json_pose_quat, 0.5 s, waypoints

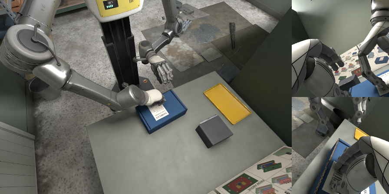R 547 -26 84, -7 5 -100, -2 100 6, 26, tips 15 29 134, 25 72 136, 7 71 135, -12 73 131. L 488 61 148, 79 -1 -61, -61 -11 -79, 56, tips 13 -15 134, 25 -87 135, 6 -87 135, -11 -87 131. Base. Camera 876 -201 766, -47 19 -86, 43 90 -3
{"right": {"position": [0.547, -0.026, 0.084], "rotation": [0.033, 0.013, -0.999, -0.027], "gripper": 0.026, "thumb": [0.015, 0.029, 0.134], "index": [0.025, 0.072, 0.136], "middle": [0.007, 0.071, 0.135], "ring": [-0.012, 0.073, 0.131]}, "left": {"position": [0.488, 0.061, 0.148], "rotation": [0.292, -0.667, 0.602, -0.329], "gripper": 0.056, "thumb": [0.013, -0.015, 0.134], "index": [0.025, -0.087, 0.135], "middle": [0.006, -0.087, 0.135], "ring": [-0.011, -0.087, 0.131]}, "base": [0.000, 0.000, 0.000]}

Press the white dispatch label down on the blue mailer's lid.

{"right": {"position": [0.544, -0.026, 0.080], "rotation": [-0.051, 0.012, -0.998, -0.032], "thumb": [0.015, 0.029, 0.135], "index": [0.025, 0.072, 0.135], "middle": [0.007, 0.072, 0.136], "ring": [-0.011, 0.072, 0.132]}, "left": {"rotation": [0.290, -0.669, 0.602, -0.326], "gripper": 0.057, "ring": [-0.011, -0.088, 0.131]}, "base": [0.000, 0.000, 0.001]}
